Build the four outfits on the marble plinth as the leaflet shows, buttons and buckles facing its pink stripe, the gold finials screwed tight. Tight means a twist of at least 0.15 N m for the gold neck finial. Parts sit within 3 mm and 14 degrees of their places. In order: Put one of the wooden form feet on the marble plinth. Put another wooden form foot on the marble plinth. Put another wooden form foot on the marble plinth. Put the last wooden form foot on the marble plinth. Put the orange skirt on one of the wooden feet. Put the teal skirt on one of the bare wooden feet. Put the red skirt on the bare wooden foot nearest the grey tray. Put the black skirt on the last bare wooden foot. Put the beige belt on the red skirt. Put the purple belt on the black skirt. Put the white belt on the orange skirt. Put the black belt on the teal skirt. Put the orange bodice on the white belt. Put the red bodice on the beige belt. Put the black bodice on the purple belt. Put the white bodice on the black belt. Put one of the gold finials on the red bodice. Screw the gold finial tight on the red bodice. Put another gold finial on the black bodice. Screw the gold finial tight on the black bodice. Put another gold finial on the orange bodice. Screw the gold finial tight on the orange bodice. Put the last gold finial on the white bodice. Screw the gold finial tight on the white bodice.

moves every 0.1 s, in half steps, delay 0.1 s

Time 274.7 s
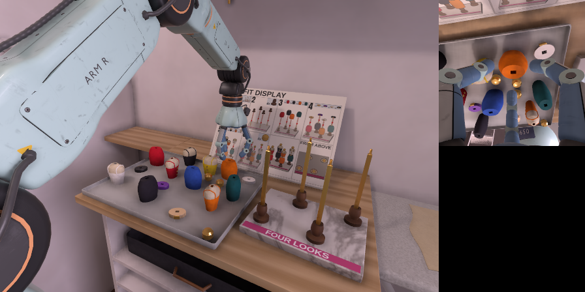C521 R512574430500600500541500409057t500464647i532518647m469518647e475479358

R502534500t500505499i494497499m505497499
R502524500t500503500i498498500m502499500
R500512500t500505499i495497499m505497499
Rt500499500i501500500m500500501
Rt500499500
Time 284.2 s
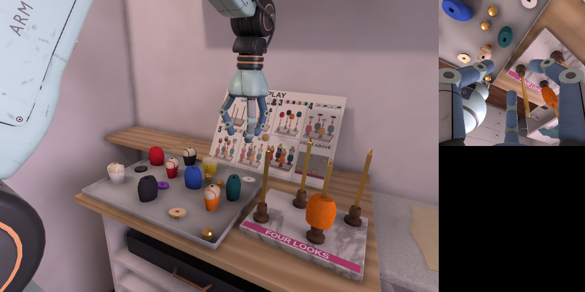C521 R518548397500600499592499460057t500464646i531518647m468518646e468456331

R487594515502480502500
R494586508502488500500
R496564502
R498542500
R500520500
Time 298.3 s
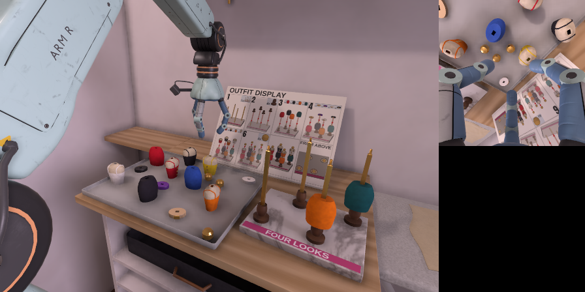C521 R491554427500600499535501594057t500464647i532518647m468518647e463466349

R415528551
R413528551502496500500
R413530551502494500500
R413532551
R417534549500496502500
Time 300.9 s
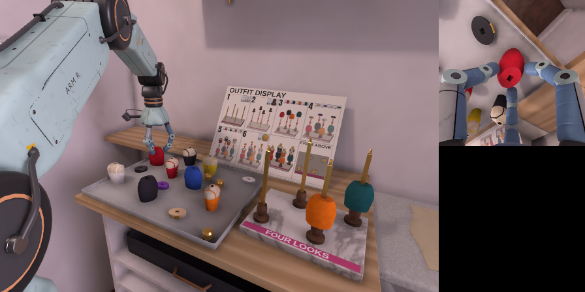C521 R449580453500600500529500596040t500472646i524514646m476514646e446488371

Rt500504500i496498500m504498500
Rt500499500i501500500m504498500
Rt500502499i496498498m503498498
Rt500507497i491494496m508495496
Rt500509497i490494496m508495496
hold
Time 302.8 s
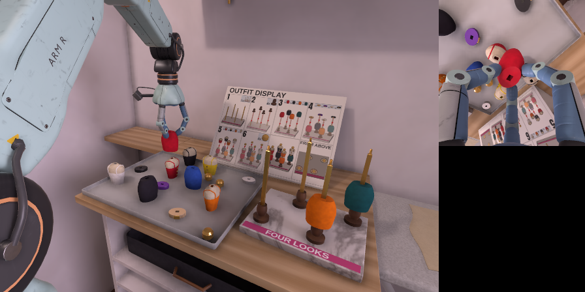C521 R466558436500600501534499594031t500475646i520512646m481511645e453469355

R568454434498508500500m510493495
R568456434498508500500
R570456432498508500500i489492495
R570456430498508500500
R570458430498510500500
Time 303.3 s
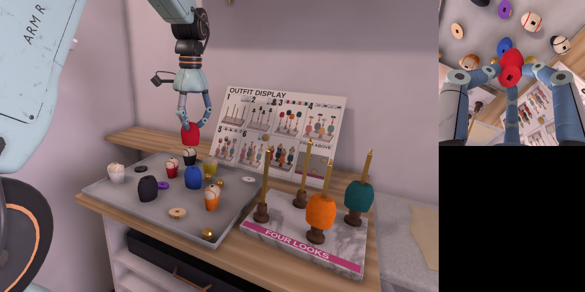C521 R485546417500600501541499591031t500475646i520512646m481511646e458458339

R570460430498510500500
R570460432498508498500
R572460432498508498500
R572462430498508500500
R570466430498508500500
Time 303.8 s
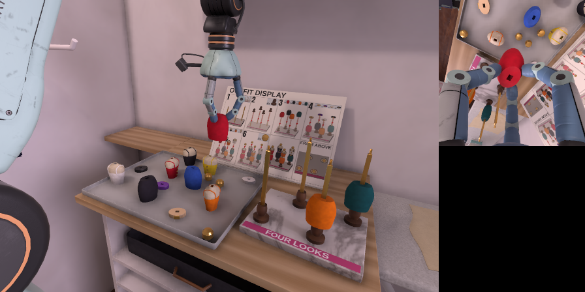C521 R504535398500600501548499588031t500475646i520512646m481511646e460452326

R570466430498508500500
R572468430498506500500i490491494m509492495
R572472432498504498500
R564480437498504498500
R551488451
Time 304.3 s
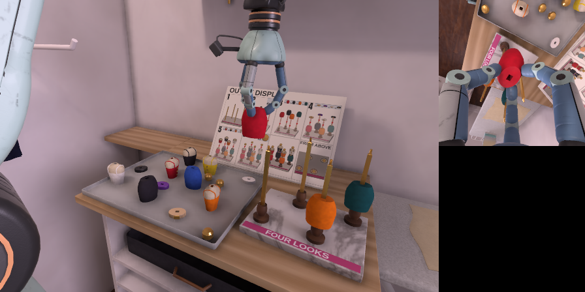C521 R524526379500600500553500585031t500475646i520511646m481511646e463449318

R532504472
R513520489
R502516498
R500506500
hold
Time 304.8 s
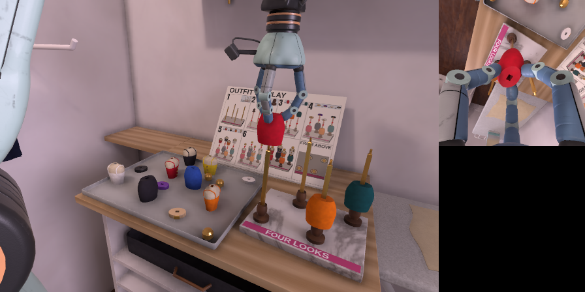C521 R530528373500600500554500584031t500475646i520511646m481511646e465449317

hold
hold
R502502500500502502500t500512495i491491495m509492495
R502508502502504504500
R502510502
R502510500500500502500
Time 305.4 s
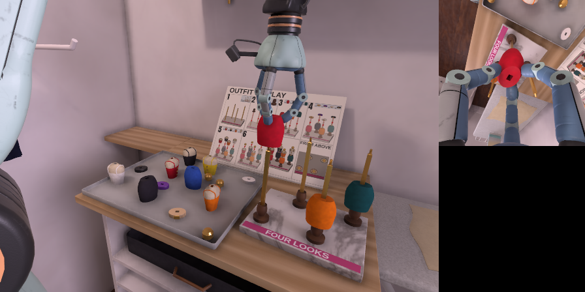C521 R530530373498600500555501583031t500475646i520511646m481511646e465450317

R500510500
R500510500
R500510500
R500510500
R500510500
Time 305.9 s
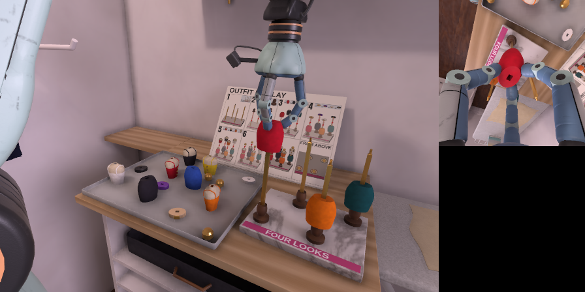C521 R530532373498600500555501584031t500475646i520511646m481511646e466450318

R500510500m508491495
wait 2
Rt500510496i494492497m506493497
Rt500508497i496494498m504495498
R500504500t500509496
R500520500t500510496
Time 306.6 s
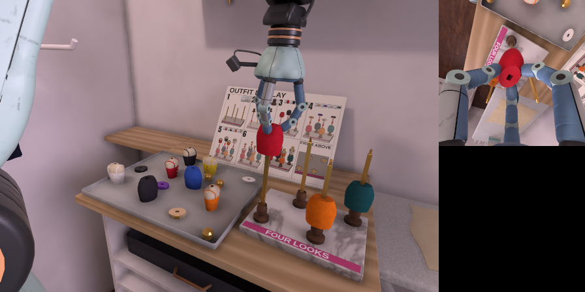C521 R530534373498600500555501584031t500475646i520511646m481511646e467450318

R500542500
R500562500
R500576500
R500580500t500511496i494492497m505493497
R500578500t500512495i493491496m506492496
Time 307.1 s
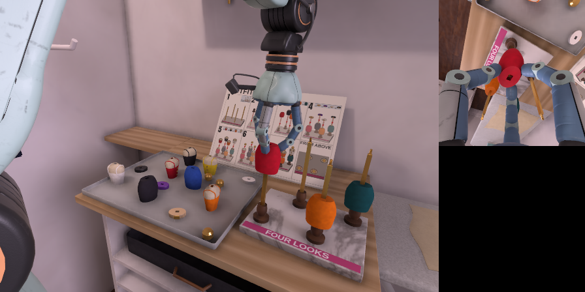C521 R530547373498600500555501584031t500475646i520511646m481511646e469452321

R498570500t500513495i491491496m508491496
R500558502
R500544500m508492496
R500528500t500510496i494493497m506494497
R498514500t500503499i498498499m502498499
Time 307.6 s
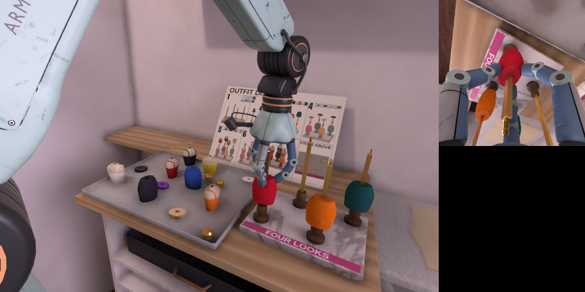C521 R530565373498600500555501584031t500475646i520511646m481510646e475456326

Rt500499500i501501500m499501500
Rt500497500i503502500m497502500
Rt500495500i505502500m495502500
Rt500494500i507504500m493504500
Rt500497500i505503500
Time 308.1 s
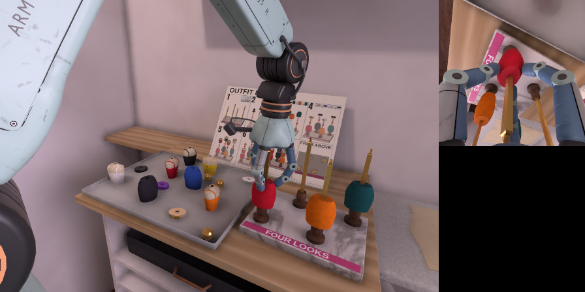C521 R530567373498600500555501584037t500471646i523513646m478512646e475456327

hold
hold
hold
R502476500t500495500i504503500m496503500
R500448500
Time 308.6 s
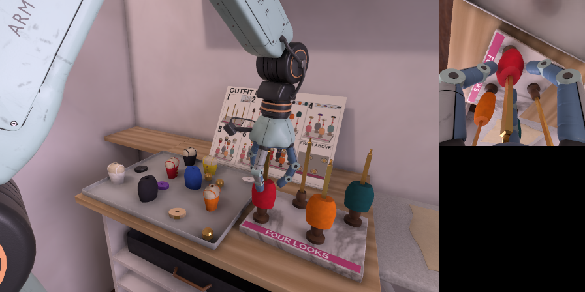C521 R530566373498600500555501584048t500468646i528516646m472515646e475456327

R496422502500498500500
R488404503500496500500
R471400508500492500500
R453406515500490500500
R431430522500488500500
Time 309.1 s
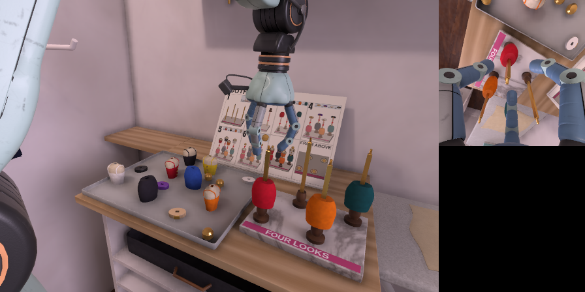C521 R526543375499600500551500586057t500463646i531518646m469518646e467451320

R412456527500486500500
R404488529500486500500
R400512530500486500500
R400530530500486502500
R404542529500486502500
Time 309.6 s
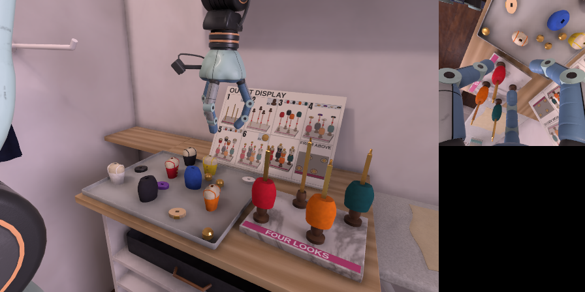C521 R500537383500600500540500592057t500463646i531518646m469518646e455447314

R410552527500486500500
R410558527500486500500
R412562527502486502500
R416566527502486502500
R418570525502488500500
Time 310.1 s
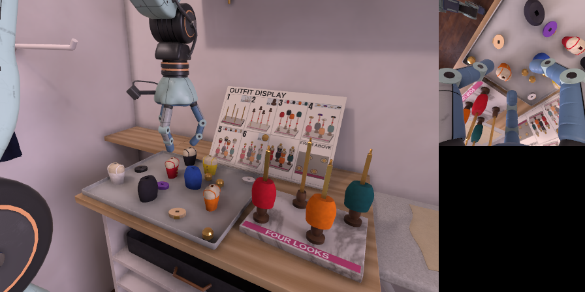C521 R476552390500600500527500596057t500463646i531518646m469518646e451447317

R423572524500488500500
R431570520
R443566517502496502500
R465552512
R486538505
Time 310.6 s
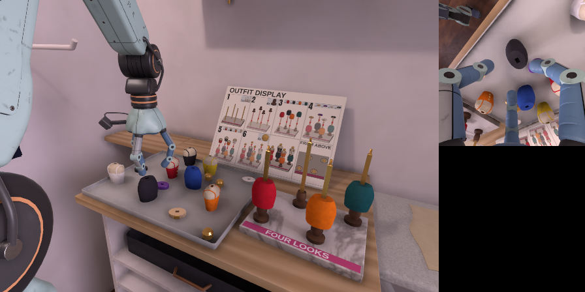C521 R457570396500600500520500598057t500463646i531518646m469518646e449451328

R496520502
hold
hold
hold
R502514500
R502528502500498500500
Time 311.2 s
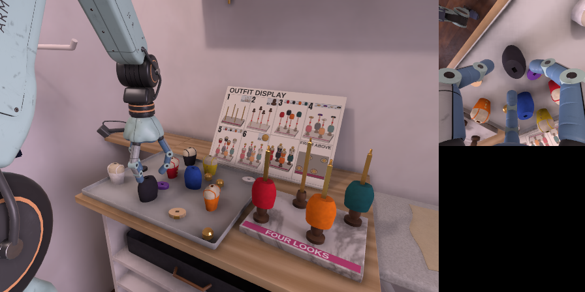C521 R456574396500600500520500598057t500463646i531518646m469518646e449452331

R500530502t500504499i496497499m504497499
R500522500t500503500i498498500m502499500
R500512498t500504499i495497499m504497499
Rt500499501i501501501m499501501
Rt500503499i495497499m505497499
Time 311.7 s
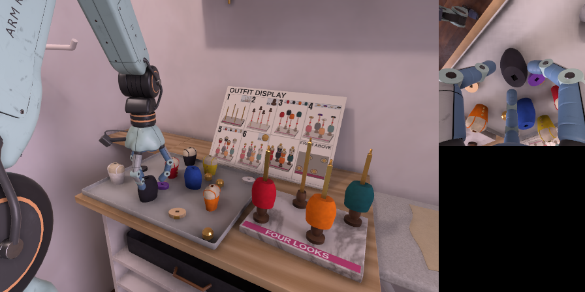C521 R456580396500600500519500598051t500467646i529516646m471517646e449455335

Rt500503501i497499501m503499501
Rt500504500i496498500
Rt500503501i497498501m503498501
Rt500505500i496498500m504498500
Rt500505500i496498500m504497500
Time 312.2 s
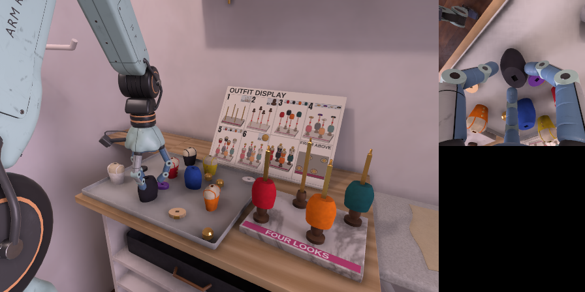C521 R456580396500600500519500598042t500470646i525514646m475515647e449455335

Rt500505500i496497500m504497500
Rt500505500i496497500m504497500
Rt500502499i497498499m503499499
Rt500506497i492496496m508496496
Rt500510496i487493494m513493494
Rt500511495i486492493m513492493
Rt500510496m513493494
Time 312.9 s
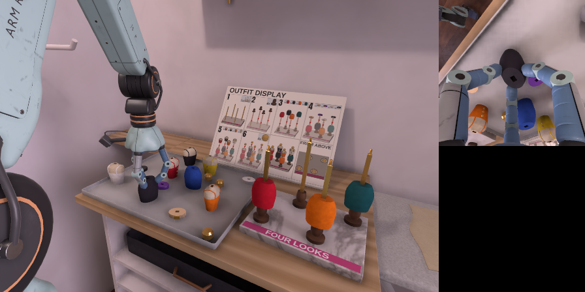C521 R456580396500600500519500598031t500476646i521512646m480512646e449455335

hold
hold
R502478500
R506454500500502500500
R526434497500508500500
R548426495500514500500
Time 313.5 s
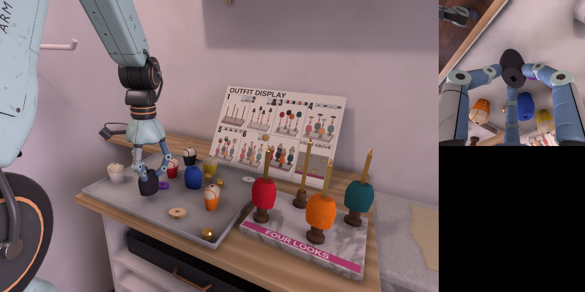C521 R457573396500600500520500598031t500477646i521512646m480512646e449453332

R564426494500522500500
R570436494498530500500
R570446494498534498500
R568454496500534498500
R568458494500536498500
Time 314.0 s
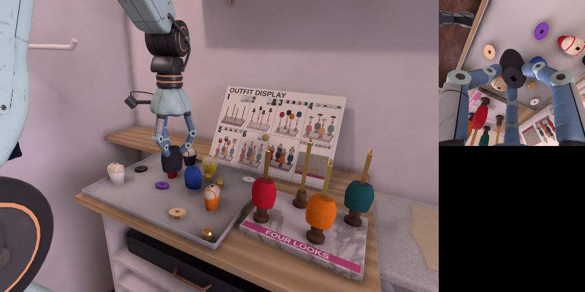C521 R475555395500600501544500590031t500477646i521512646m480512646e452449323

R570460494498536500500
R572460494500536500500
R574462494500536498500
R573464492500534498500
R572466494500534498500
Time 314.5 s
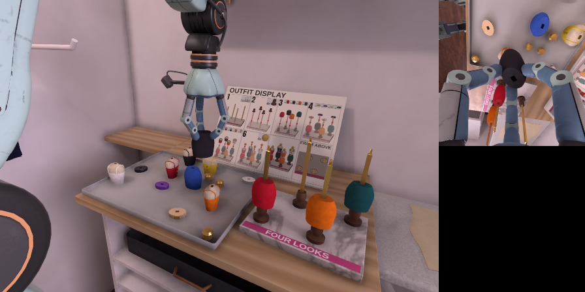C521 R495544393500600501572500570031t500477646i521512646m480512646e456449321

R574468494500534498500
R576470494498534500500
R576470494500536500500
R574470494500536498500
R575472492500534498500
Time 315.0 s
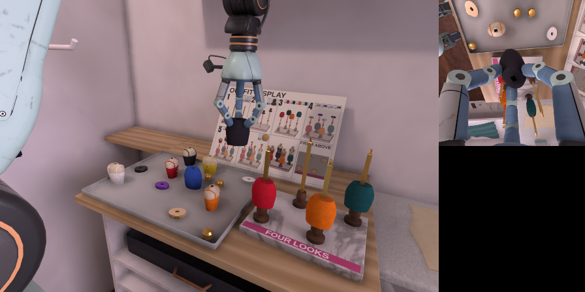C521 R516536391500600501591500542031t500477646i521512646m480512646e463451323

R577474492500534500500
R578474494500536500500
R580476494500534498500
R587476493500530498500
R595476491500528498500
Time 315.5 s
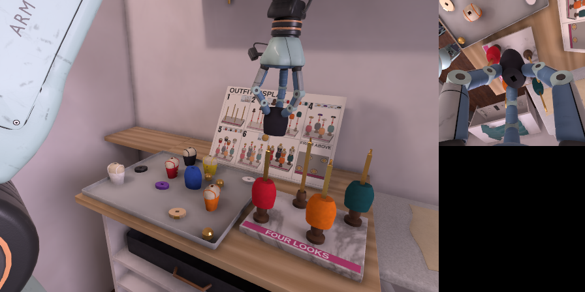C521 R538528389500600501599500511031t500477646i521512646m480512646e473456328

R589484493500518500500m513494494
R572494494500510500500
R542508496
R516520499
R502516500
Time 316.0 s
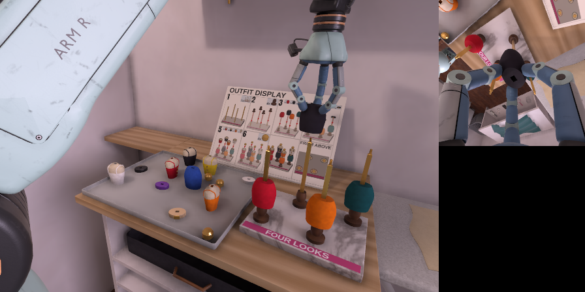C521 R556527387500600501600500498031t500477646i521512646m480512646e487465332

hold
hold
hold
R502504500
R504508498498502500500
R502510498
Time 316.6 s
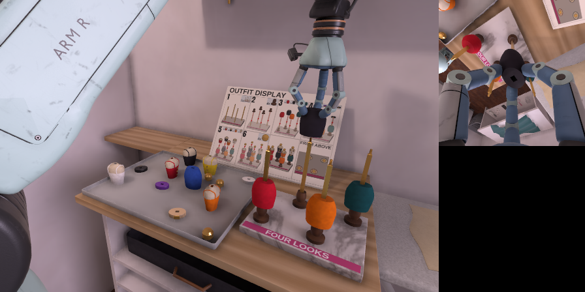C521 R556529387500600501600500498031t500477646i521512646m480512646e488465332

R500510500
R500510500
R500510500
R500510500
R500510500
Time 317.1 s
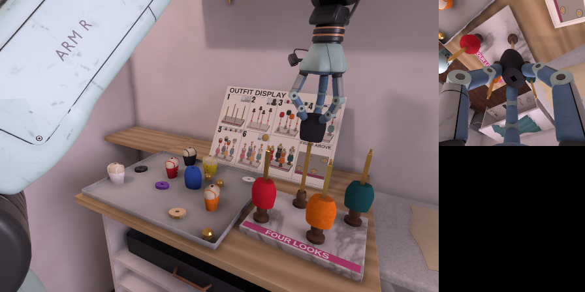C521 R557532387500600500600500498031t500477646i521512646m480512646e488465333

R500510500
R500510500
hold
R500502500
hold
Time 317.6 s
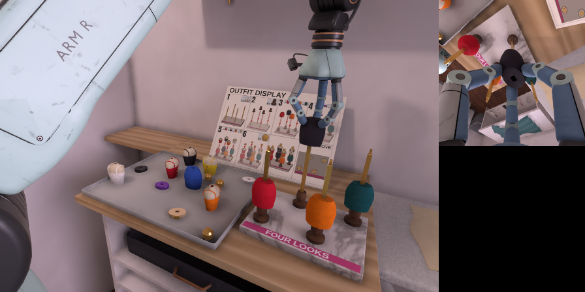C521 R557534387500600500600500498031t500477646i521512646m480512646e488466333

hold
R500520500
R500544500
R500564502
R500576502
R500580500
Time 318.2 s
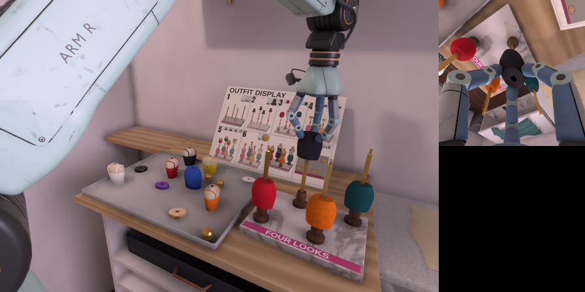C521 R556545387500600500600500498031t500477646i520512646m480512646e489466334

R500580500
R500570500
R500560500
R500544500
R500528500t500507497i489494495m510496496
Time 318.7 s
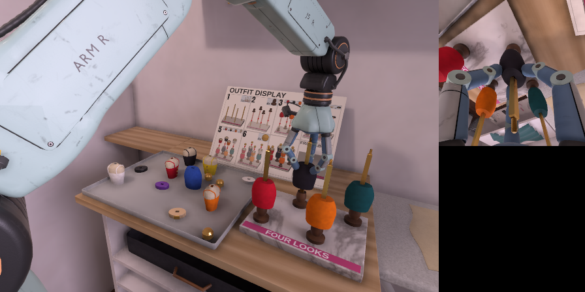C521 R556564387500600500600500498031t500477646i520512646m480512646e492470336

R500514500t500502499i496498499m504499499
Rt500499500i501501500m499501500
Rt500497500i503502500m497502500
Rt500495500i504502500m496502500
Rm497502500
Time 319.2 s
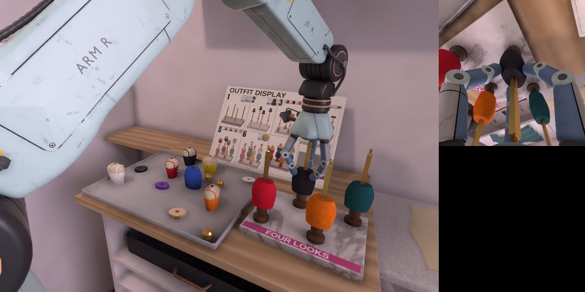C521 R556567387500600500600500498036t500474646i523513646m477513646e492471337

Ri503501500m497502500
Ri502501500
Rt500499500
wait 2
R500478500t500496500i503502500m497502500
R496454500
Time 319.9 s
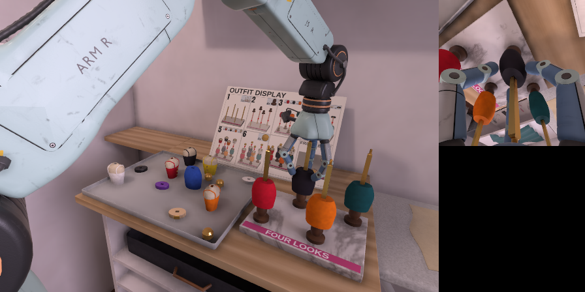C521 R556566387500600500600500498045t500470646i526515647m474515646e492471337

R484428499
R468414496500496500500
R444418493500492500500
R422434490500488500500
R408452489500486500500
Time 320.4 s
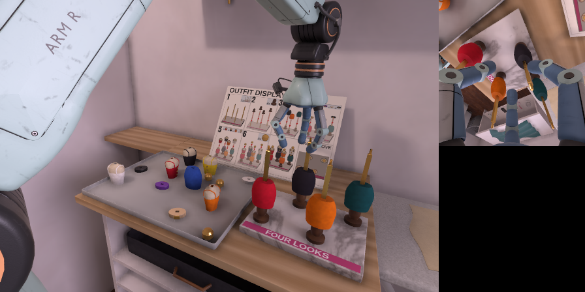C521 R547546386501600501600499502051t500466646i529517647m471517646e484463332

R400466488498484502500
R396482488498484502500
R395494488500484502500
R395504488500484502500
R396514488498484502500
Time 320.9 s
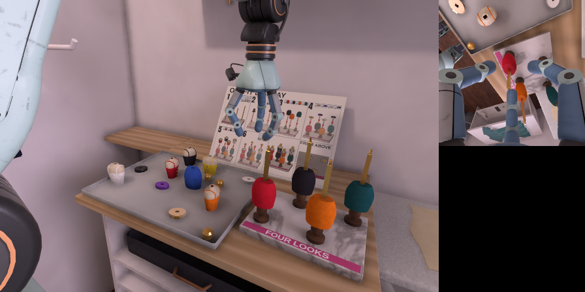C521 R520540383501600501599499517052t500466646i529517647m471517646e465451322

R396524488498484502500
R400534488500484502500
R406544489500484502500
R412552491500484502500
R418564491500486502500
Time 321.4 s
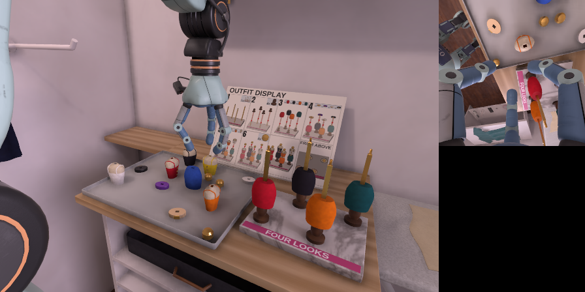C521 R492549380501600500595499532052t500466646i529517647m471517646e453446313

R430572492500488502500
R446580495500490502500
R466580496502494502500
R482564497
R494542500
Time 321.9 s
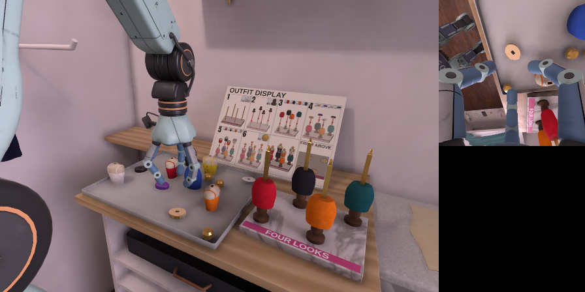C521 R478570378501600500592499540052t500466646i529517647m471517646e452447318

R500520500
hold
R500500500
hold
R500504500
R500526500
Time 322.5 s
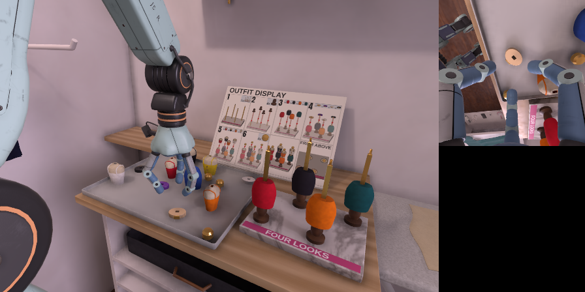C521 R477574378500600500592500540052t500466646i529517647m471517646e453449321

R500548502
R500564504
R500570502
R500556500500500500500
R500538500
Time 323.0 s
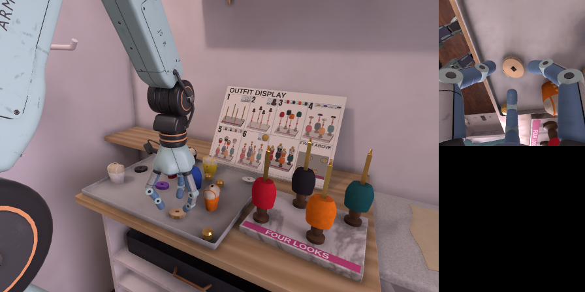C521 R477587379500600500592500540052t500466646i529517647m471517646e457453331

R500518500
hold
Rt500504500i497498500m504498500
hold
hold
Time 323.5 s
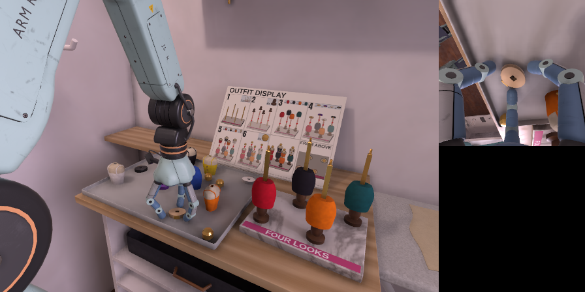C521 R477592379500600500592499540050t500467646i529517646m471517646e459455335

Rt500504501i497498501m503498501
Ri497498501m503498501
Rt500504500i497498500m504498500
Rt500506500i495498500m505497500
Ri495498500m505497500
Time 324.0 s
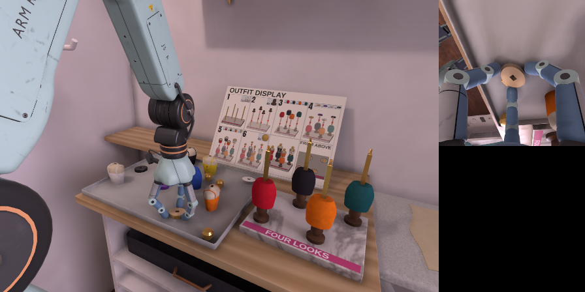C521 R477592379500600500592499540039t500473647i525514646m476514647e459455335

Rt500505500i496498500m504497500
Rt500501500i500499500m501499500
Rt500505498i494497498m506496498
Rt500509496i489494495m511493495
Rt500511495i486492493m514492493
Ri486492494
hold
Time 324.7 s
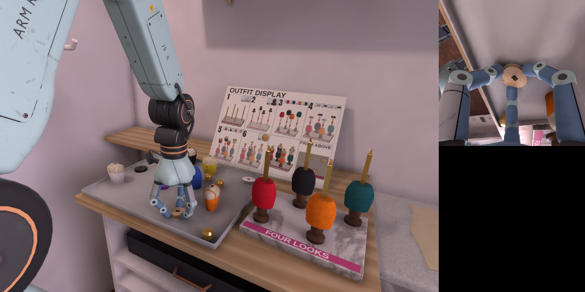C521 R477592379500600500592500540031t500478646i522513646m480512646e459456335

hold
R500482498
R504458498
R516432497500506500500t500508497i489493495m511495496
R528416496500514500500t500506498i491494497m509497497
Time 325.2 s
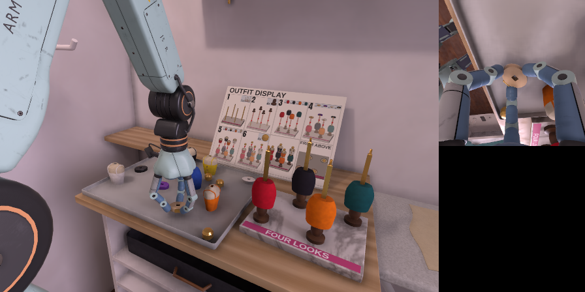C521 R478586378500600500592500539031t500479646i522513646m480511646e458454332

R542412496500522500500t500507497i489493496m510496496
R552414495498528500500t500509497i488493495m512495495
R560420493498530500500t500510496i486492494m513493494
R565424492498530500500
R571428492500530500500
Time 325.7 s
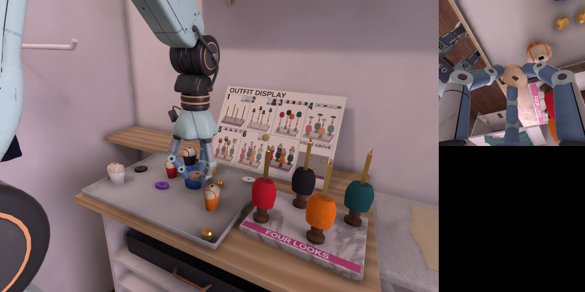C521 R491562377500600501599500517031t500479646i522513646m480512646e455448317

R575432492500530500500
R577436492498530500500
R579438492498528498500
R583442491498528498500
R581450491498524498500
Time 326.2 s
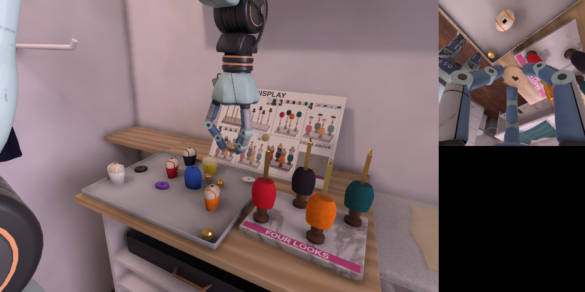C521 R512544374500600501599500489031t500479646i522513646m480512646e457447314

R571466492500516500500
R558480493500508500500
R534502496t500507497i488493495m511496496
R514518499t500506497i489494495m509497496
R502516502t500506498i490494496m509497497
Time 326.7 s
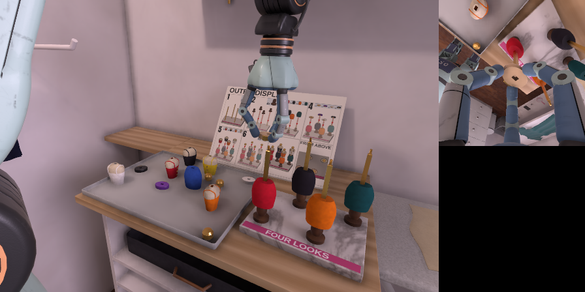C521 R527539372499600500598501479031t500479646i522513646m480512646e465449317

hold
R498502500
hold
hold
R502504500500504500500t500507497i489494495
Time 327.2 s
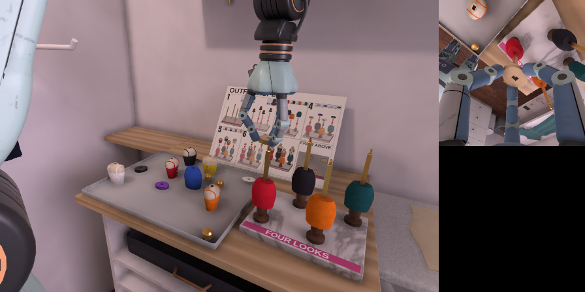C521 R527540373500600500598500479031t500478646i522513646m480512646e465450318

R504508498500508500500i488494495m510496496
R502510498500508500500
R500510500
R500512500t500507497i488493495m511495496
R500512500
